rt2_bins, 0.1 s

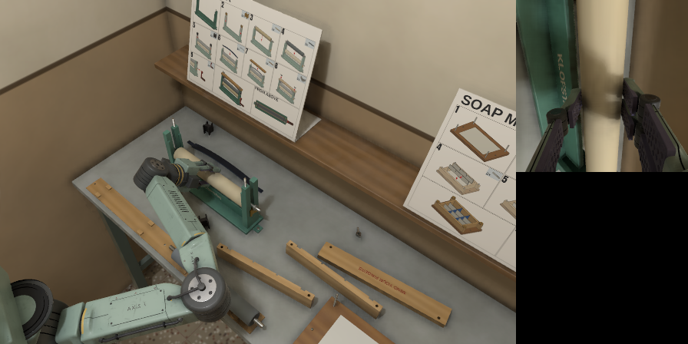R 764 271 911, 72 21 -67, 64 18 75, 44. Base. Camera 440 -553 1911, 34 57 -75, 84 -54 -2

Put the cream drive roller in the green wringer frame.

0 128 128 127 128 128 128 182 128 128 128
